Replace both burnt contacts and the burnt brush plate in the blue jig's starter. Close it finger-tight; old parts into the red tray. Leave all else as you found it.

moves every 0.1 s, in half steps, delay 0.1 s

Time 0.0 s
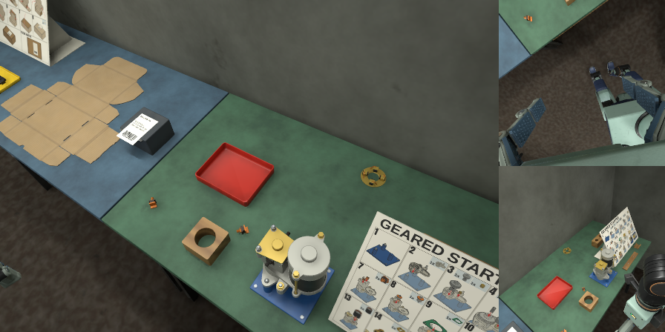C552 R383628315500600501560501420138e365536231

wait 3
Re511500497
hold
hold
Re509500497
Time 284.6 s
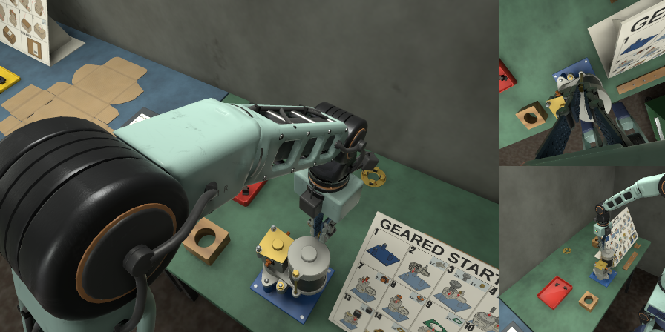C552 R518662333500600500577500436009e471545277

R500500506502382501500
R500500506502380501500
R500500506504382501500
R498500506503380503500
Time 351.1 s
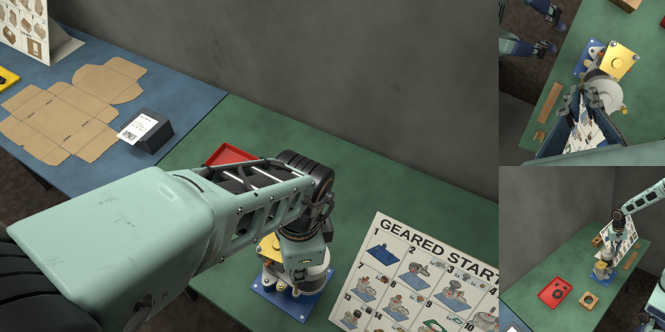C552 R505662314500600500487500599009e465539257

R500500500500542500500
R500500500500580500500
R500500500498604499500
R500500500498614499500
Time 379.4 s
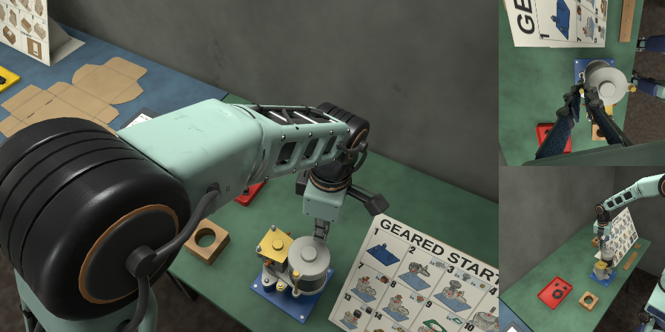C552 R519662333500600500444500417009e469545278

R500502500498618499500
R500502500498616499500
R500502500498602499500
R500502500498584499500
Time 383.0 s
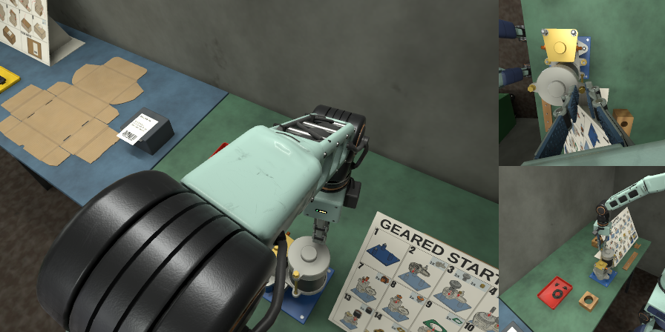C552 R519663333500600500512500599016e485547266

R500500500500422500490
R500500500500464500500
hold
hold
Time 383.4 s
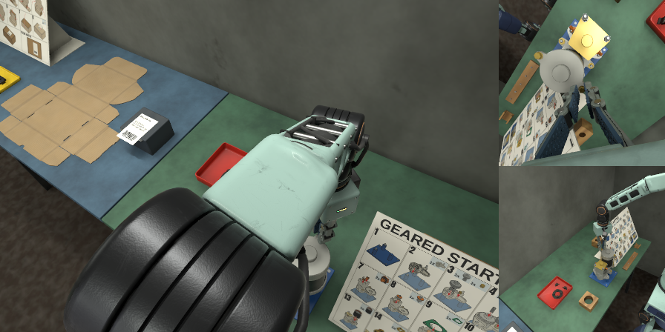C552 R519663333500600500466500594010e487548265

hold
hold
R500500500500524500500
R500500500500562500500
R500500500500594500500
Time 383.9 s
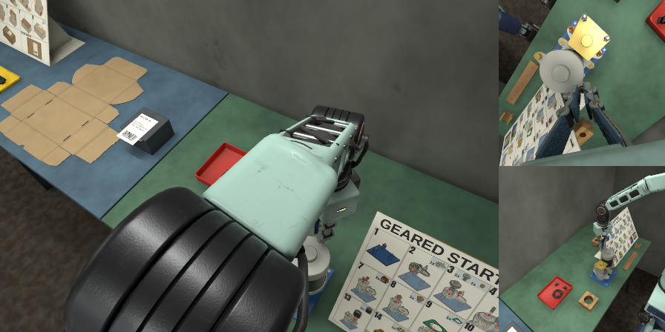C552 R519663333500600500480500598009e485547266

R500500500500610500500
R500500500500616500500
R500500500498618499500
R500500500498620499500
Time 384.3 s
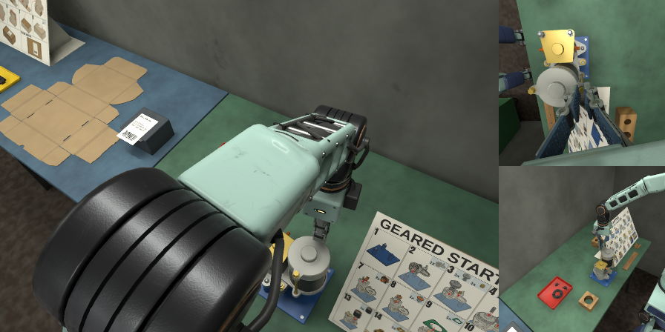C552 R519663333500600501558500581009e481546269

R500502500498618499500
R500502500500618500500
R500502500498620499500
R500502500498618499500
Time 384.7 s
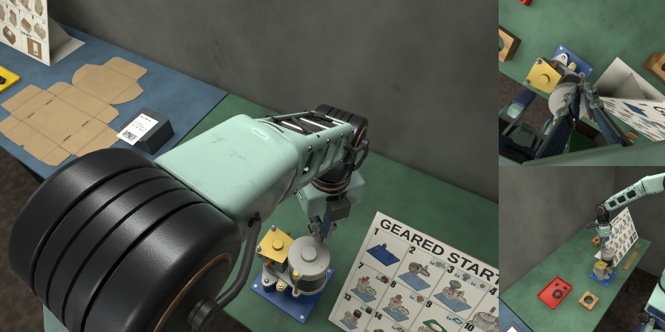C552 R519663333500600501599500516009e478546271

R500502500498620499500
R500502500500620500500
R500502500498620499500e491498508
R500502500498618499500
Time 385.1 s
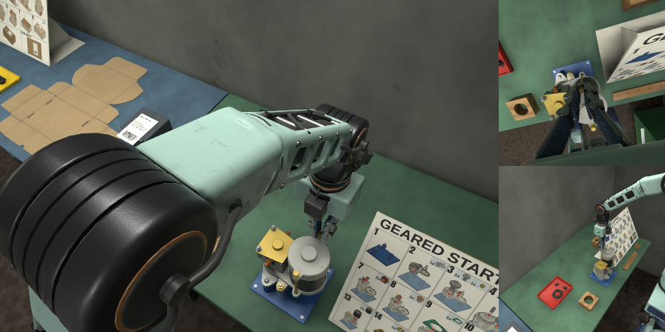C552 R519663333500600501566501425009e474545274

R500502500498618499500
R500502500501620498500
R500502500501618498500
R500502500498618499500
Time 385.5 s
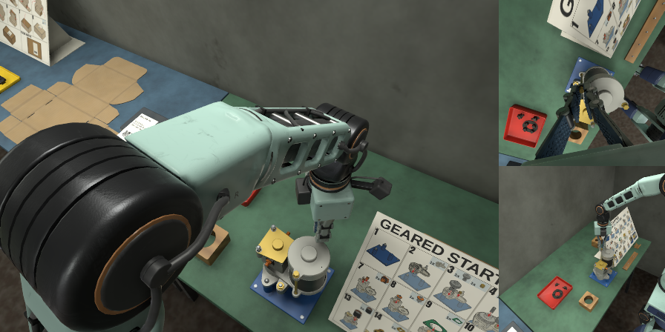C552 R518663333500600501483501401009e471545276

R500502500498620499500
R500502500498620499500
R500502500500620500500
R500502500500614500500
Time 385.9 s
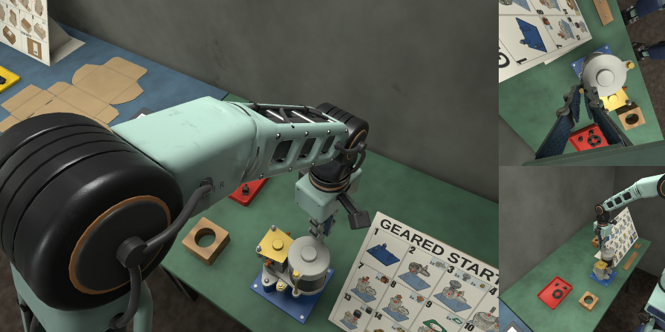C552 R519663333500600500412500452009e468545279

R500502500498606499500
R500502500498578499500
R500502500498538499500
hold
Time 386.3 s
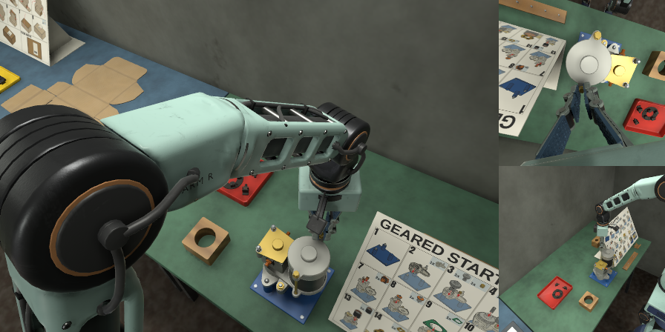C552 R519663333500600500401500517009e466546281

R500502500500500500500
hold
R500502500500500500510
R500502500500500500507
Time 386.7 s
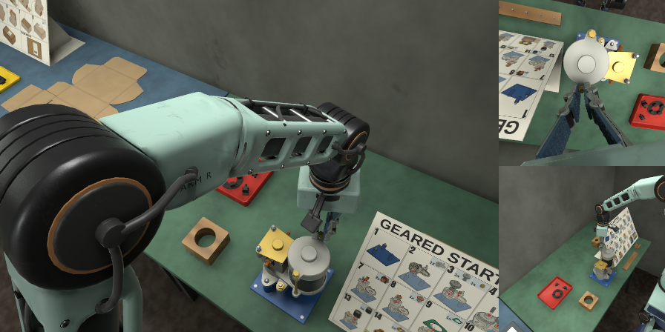C552 R519663333500600500402500519011e466546281

hold
hold
R500498500500476500500
R500498500500436500500
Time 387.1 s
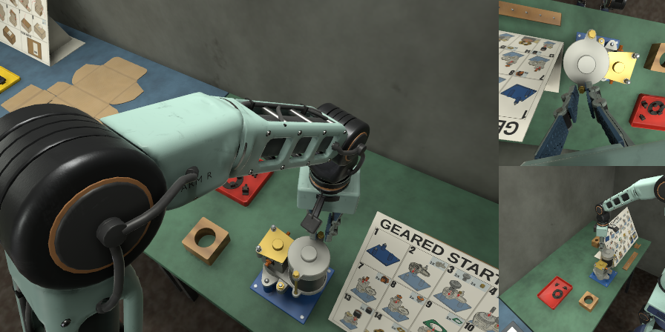C552 R519663333500600500401500512016e466546281

R500500500502406501500
R500500500502392501500
R500500500500384500500
R500500500500382500500
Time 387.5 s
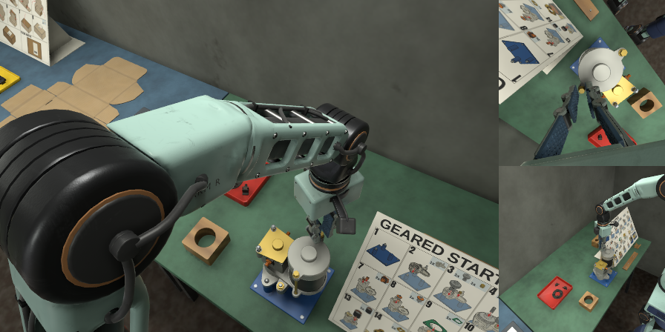C552 R518663333500600500421500438016e469545279

R500500500502380501500
R500500500502382501500
R500500500500382500500
R500500500500382500500e519502485
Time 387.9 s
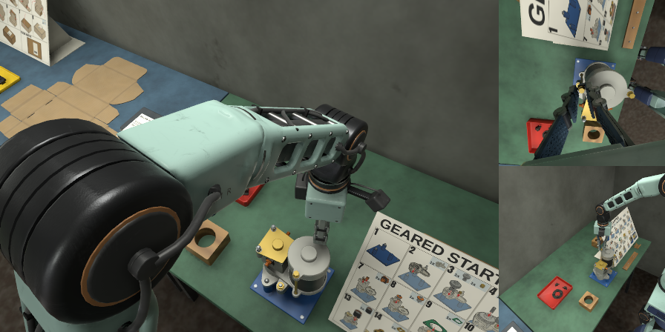C552 R518663333500600500499500400016e472545276

R500500500499380502500
R503500499501380503500
R500500500502382501500
R500500500500380500500
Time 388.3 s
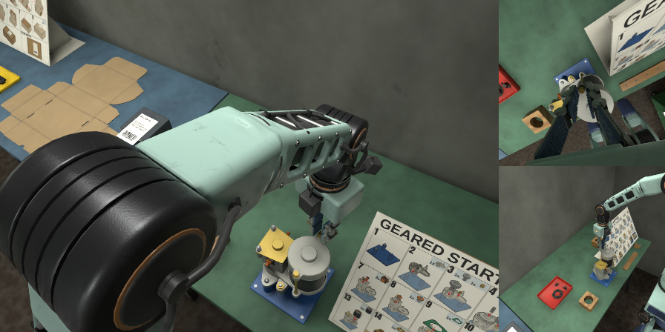C552 R519663333500600501578500438016e475545273

R500500500500382500500
R499500502500382500500
R500500500500382500500
R500500500499380502500
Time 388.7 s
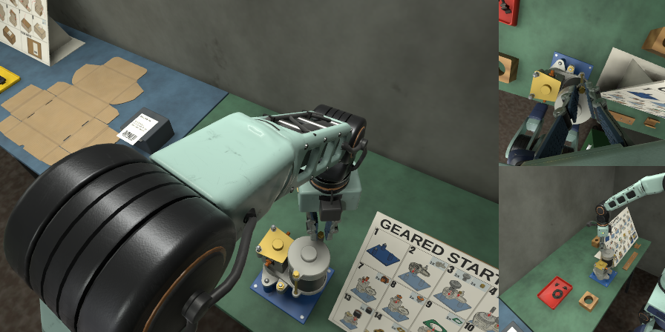C552 R518663333501600500598499522016e478546271

R500500500501382503500
R500500500502382501500
R500500500502382501500
R500500500500380500500
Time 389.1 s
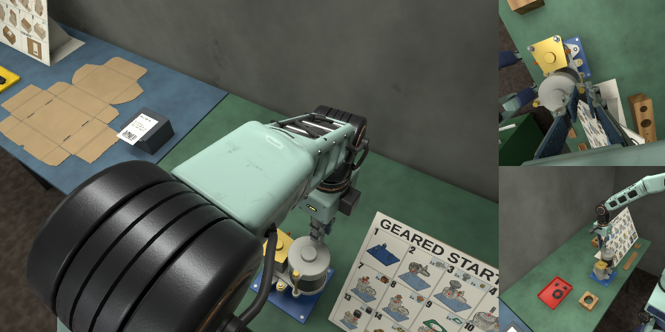C552 R518663333500600500544500590016e482546268

R502500501500386500500e527506481
R500500500500394500500
R501500498502422501490
R498502499500464500500
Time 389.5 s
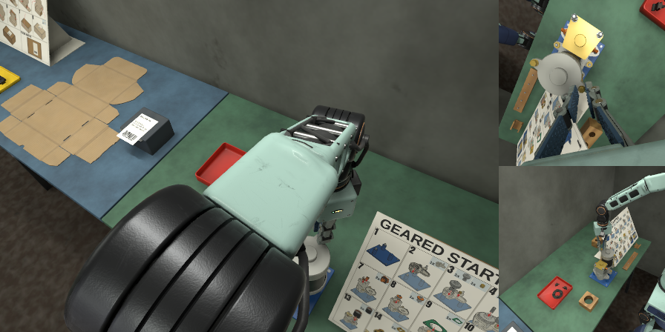C552 R519663333500600500470500596015e487548264

R500500500500490500500
hold
hold
hold
R500500500500524500500
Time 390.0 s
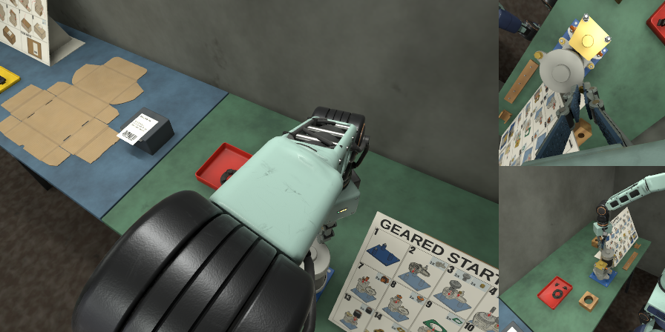C552 R519663333500600500466500594009e488548264

R500500500500564500500
R500500500500594500500
R500500500498610499500
R500500500498616499500
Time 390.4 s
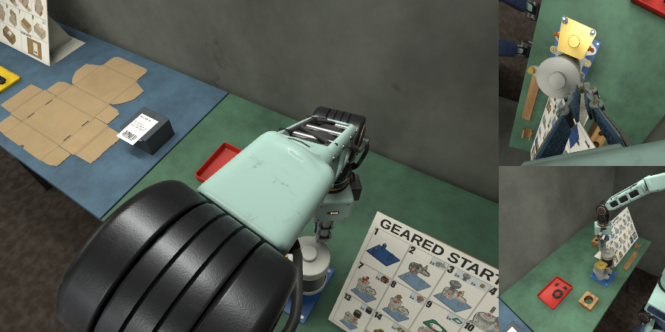C552 R519663333500600500517500599009e484547267

R500500500500620500500
R500500500500622500500
R500500500498620499500
R500500500498620499500
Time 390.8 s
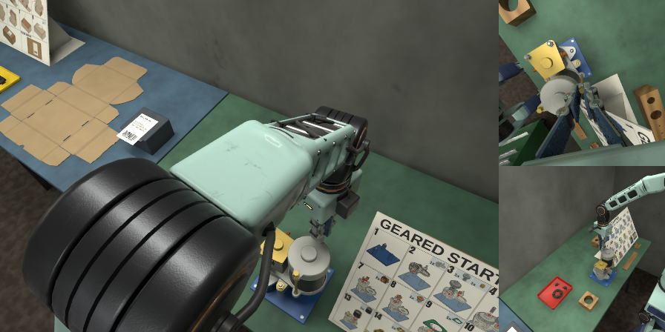C552 R519663333500600501588500547009e479546270

R500500500498616499500
R500500500498618499500
R500500500498620499500
R500500500500620500500
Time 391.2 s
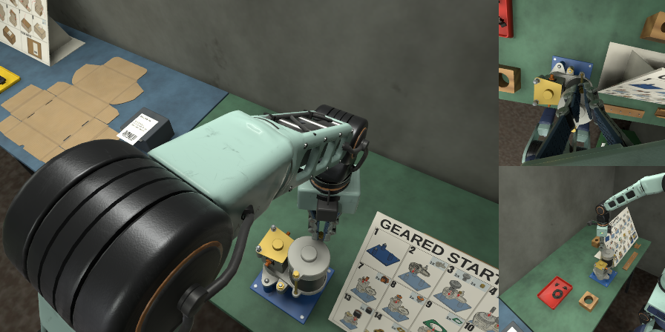C552 R519663333500600500592500461009e476545273

R500500500500618500500
R500500500498618499500
R500500500498618499500
R500500500498618499500
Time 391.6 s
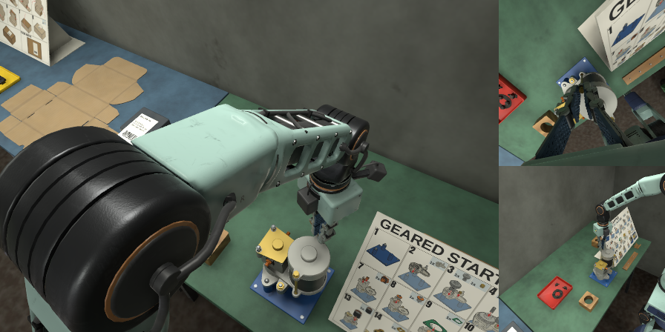C552 R519663333500600500528500404009e473545276

R500500500499620497500
R500500500499618497500
R500500500500620500500e491502508
R500502500500620500500
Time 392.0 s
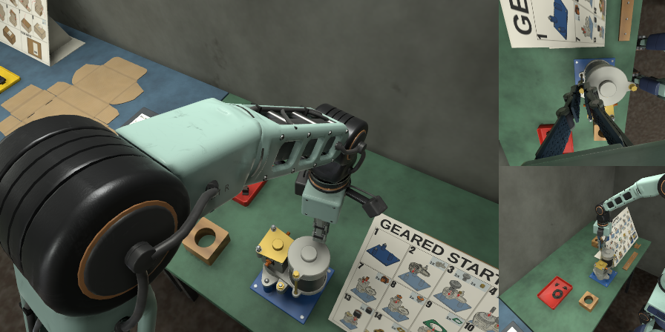C552 R519663333500600500442500419009e470545278

R500502500498620499500
R500502500498616499500
R500502500498608499500
R500502500500578500500
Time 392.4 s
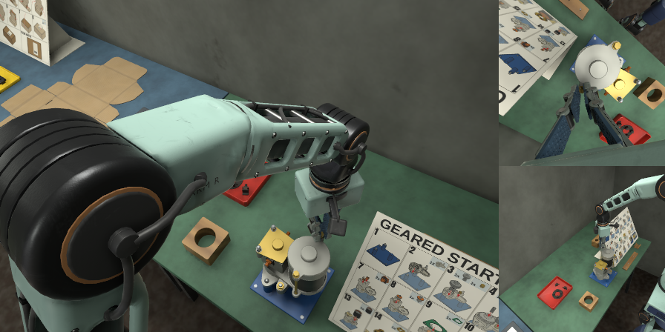C552 R519663333500600500400500492009e467546281

R500500500500536500500
hold
hold
R500500500500500500507
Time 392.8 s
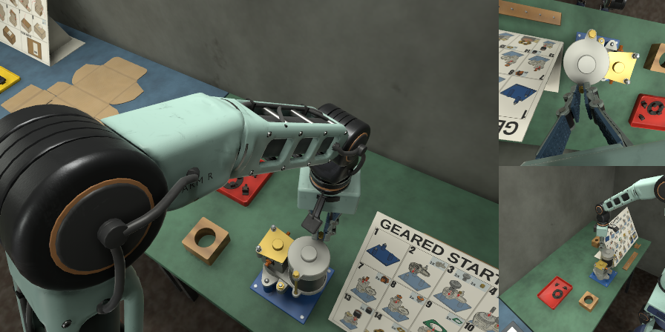C552 R519663333500600501402499518009e466546281

hold
hold
hold
R500500500500492500500
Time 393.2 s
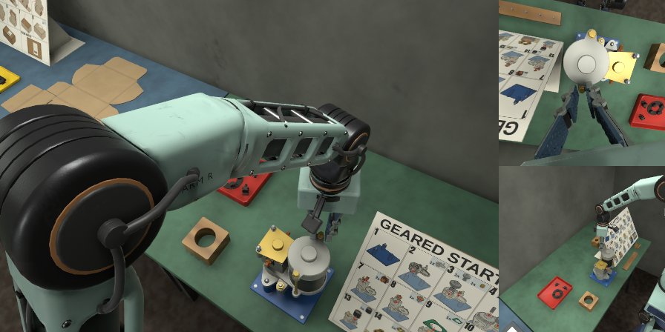C552 R519663333499600501402499518016e466546281

R500500500500458500500
R500500500500420500500
R501500498500396500500
R500500500502384501500
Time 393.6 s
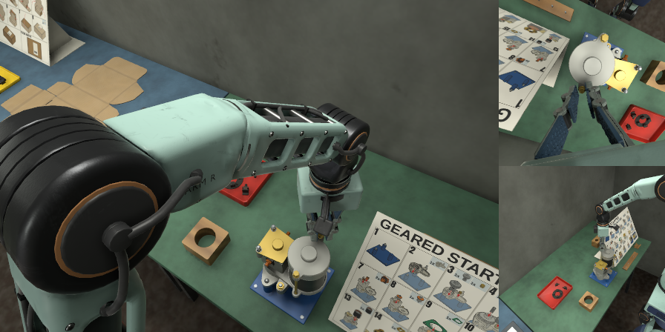C552 R519663333500600500403500478016e468545280

R500500500502382501500
R500500500502380501500
R500500500500382500500
R500500500500382500500
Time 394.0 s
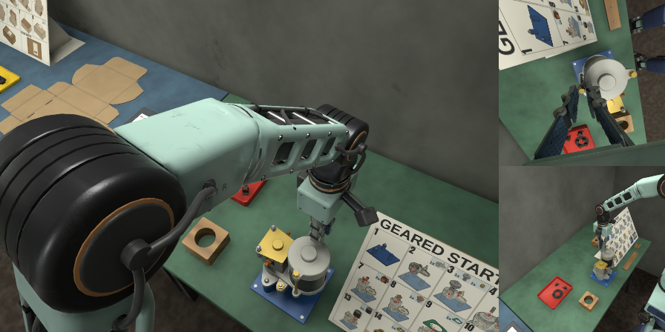C552 R518663333500600500447500415016e470545278

R500500500502382501500
R500500500502382501500
R500500500500382500500
R500500500500382500500
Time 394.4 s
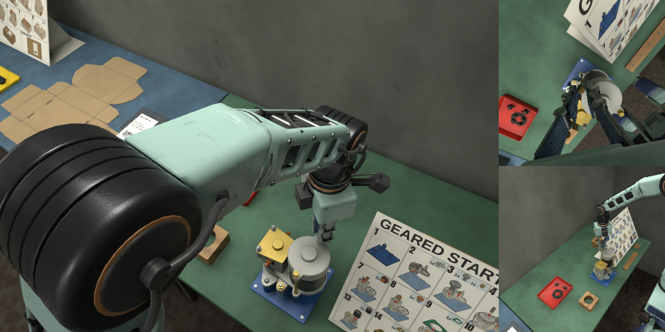C552 R518663333500600501533501405016e473545275

R500500500499382502500e522502484
R500500500499382502500
R502500501502382501500
R499500502502380501500
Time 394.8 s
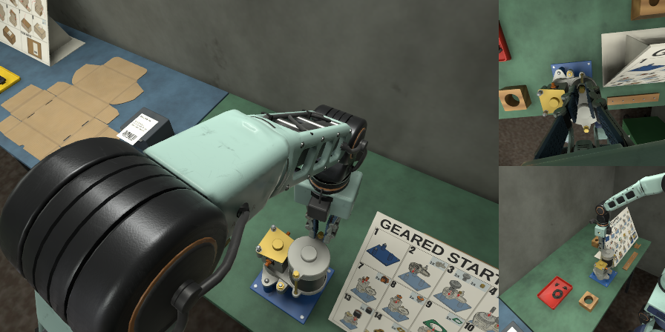C552 R519663333500600500597500477016e478546272

R500500500500380500500
R500500500500382500500
R500500500500382500500
R500500500500380500500
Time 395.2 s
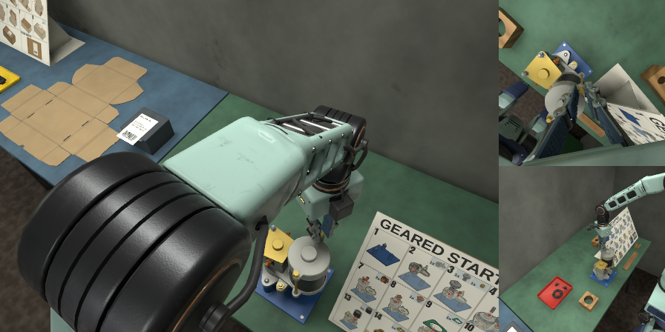C552 R518663333500600500579500562016e481546269

R500500500501382503500
R500500500501380503500
R500500500500390500500
R500500500500402500490
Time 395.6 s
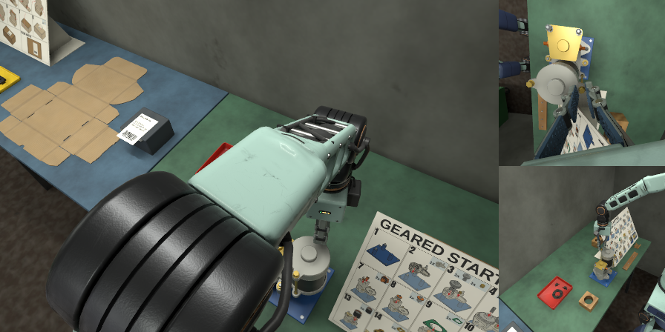C552 R519663333500600500502500600016e486547266

R500500500500440500500
hold
hold
R500500500502508501500
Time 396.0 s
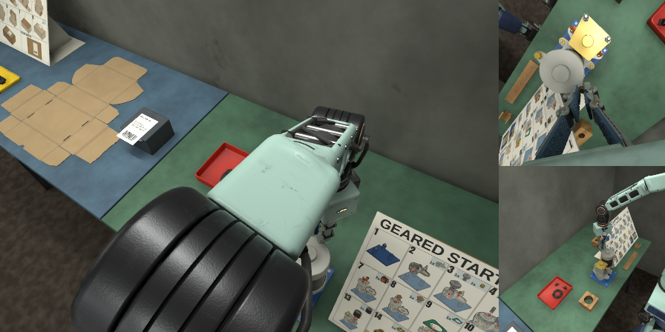C552 R519663333500600500466500594009e487548265

R500500500500542500500
R500500500500580500500
R500500500498604499500
R500500500498616499500
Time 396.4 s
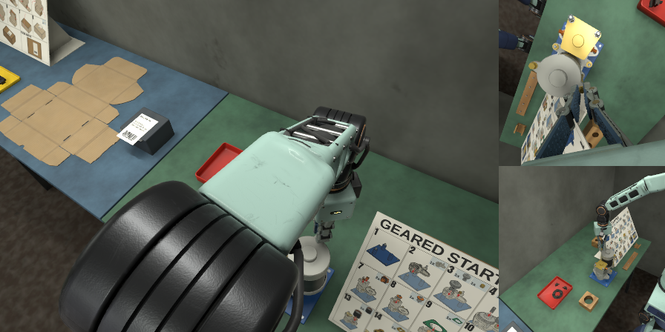C552 R519663333500600501507499600009e484547267

R500500500498618499500
R500500500499618497500
R500502500498618499500
R500502500500620500500
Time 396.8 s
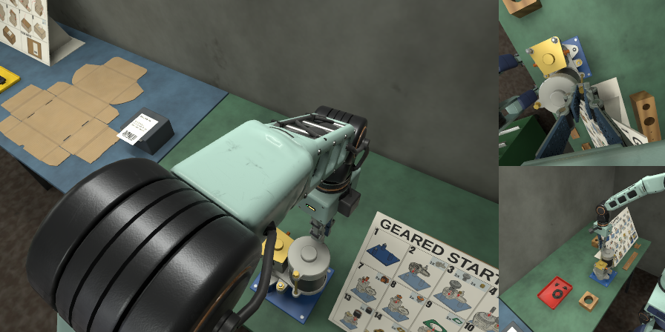C552 R519663333500600500582500558009e480546270

R500502500500620500500
R500502500498618499500
R500502500498620499500
R500502500498618499500e491500510
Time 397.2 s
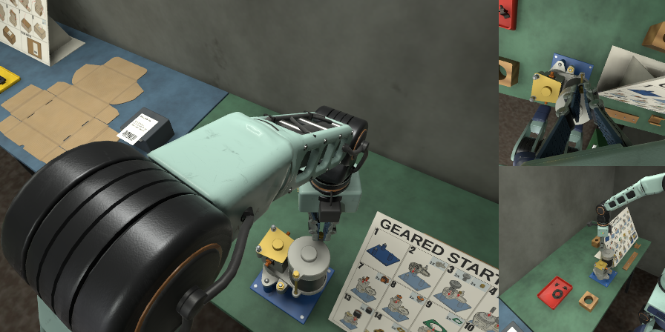C552 R519663333500600500596500472009e476545273

R500502500498618499500
R500502500500620500500
R500502500500618500500
R500502500498620499500
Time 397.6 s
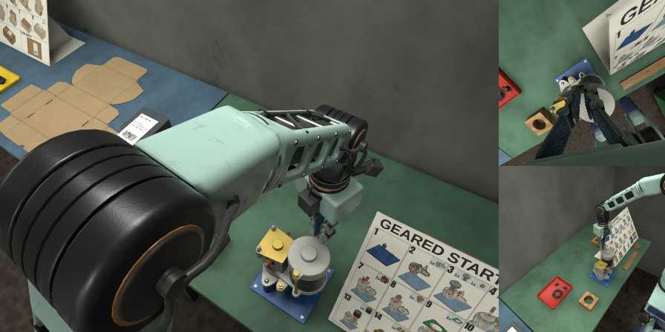C552 R519663333500600501538501408009e473545275

R500502500498620499500
R500502500498618499500
R500502500500618500500
R500502500499618497500
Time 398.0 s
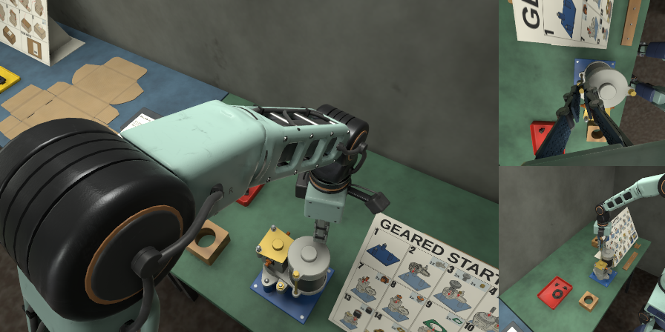C552 R519663333500600500451500413009e470545278

R500502500498618499500
R500502500498618499500
R500502500498610499500
R500502500498598499500
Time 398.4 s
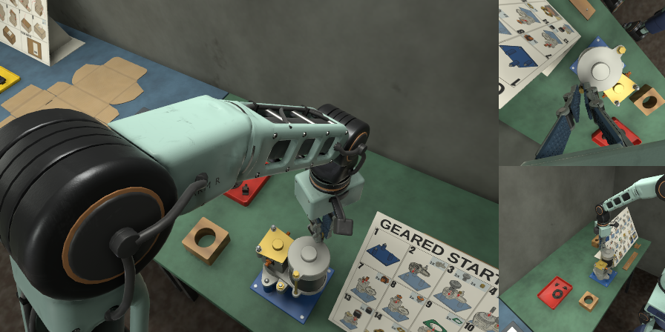C552 R519663333500600500402500483009e467546281

R500502500501558498500
hold
R500502500500502500500
hold
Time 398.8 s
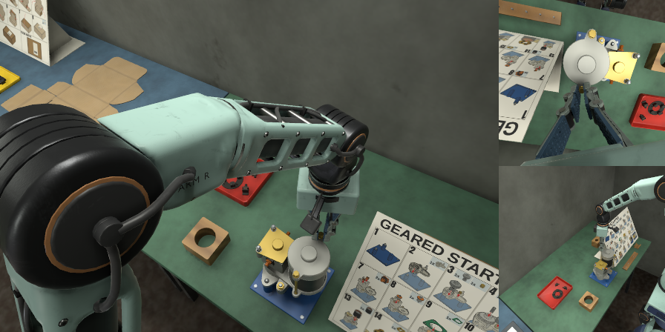C552 R519663333500600501402500519009e466546282

R500502500500498500507
hold
hold
R500500500500500500500
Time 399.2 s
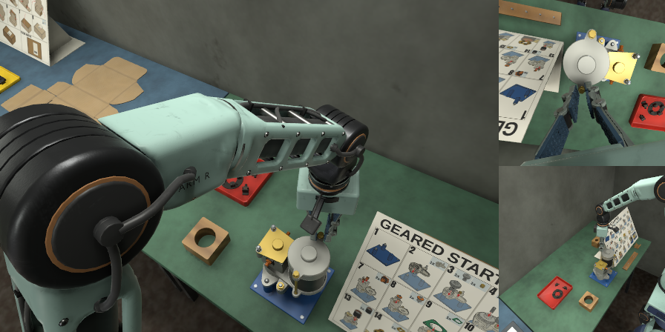C552 R518664333500600501402500518016e466546282

R500498500500494500500
R500498500500458500500
R500500500500420500500
R500500500500396500500
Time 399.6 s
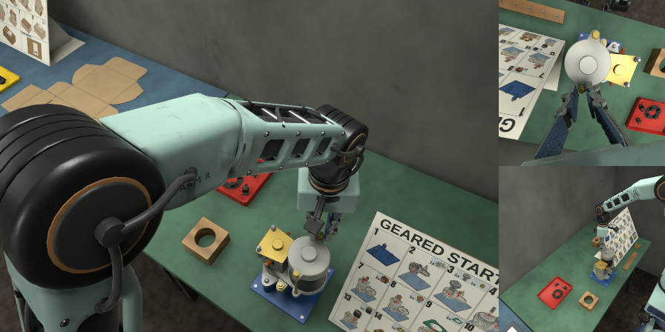C552 R518663333500600500400500505016e466546281

R500500500500384500500
R500500500501384503500
R500500500501382503500e522500484
R502500501500382500500
